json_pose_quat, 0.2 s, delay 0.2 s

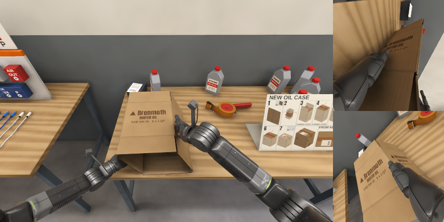R 491 14 981, 24 89 -40, 73 -43 -53, 30, tips 56 104 74, 27 144 97, 5 153 102, -17 146 96, -40 123 85. L 485 131 871, 34 -87 35, -75 -3 66, 30, tips 56 -104 74, 27 -144 97, 4 -153 100, -17 -146 97, -40 -123 85. Base. Head 0 43. Camera 74 1 1482, 72 0 -69, 0 -100 0
{"right": {"position": [0.491, 0.014, 0.981], "rotation": [0.450, -0.786, -0.284, -0.315], "gripper": 0.030, "thumb": [0.056, 0.104, 0.074], "index": [0.027, 0.144, 0.097], "middle": [0.005, 0.153, 0.102], "ring": [-0.017, 0.146, 0.096], "little": [-0.040, 0.123, 0.085]}, "left": {"position": [0.485, 0.131, 0.871], "rotation": [0.687, 0.559, -0.117, 0.449], "gripper": 0.030, "thumb": [0.056, -0.104, 0.074], "index": [0.027, -0.144, 0.097], "middle": [0.004, -0.153, 0.100], "ring": [-0.017, -0.146, 0.097], "little": [-0.040, -0.123, 0.085]}, "base": [0.000, 0.000, 0.000], "head": [-0.001, 0.759]}

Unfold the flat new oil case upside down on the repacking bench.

{"right": {"position": [0.489, 0.029, 0.966], "rotation": [0.417, -0.798, -0.305, -0.311], "gripper": 0.029, "middle": [0.004, 0.153, 0.102], "ring": [-0.020, 0.143, 0.100]}, "left": {"position": [0.485, 0.136, 0.873], "rotation": [0.700, 0.541, -0.109, 0.453], "gripper": 0.029, "middle": [0.004, -0.152, 0.103], "ring": [-0.018, -0.146, 0.093]}, "head": [-0.004, 0.759]}
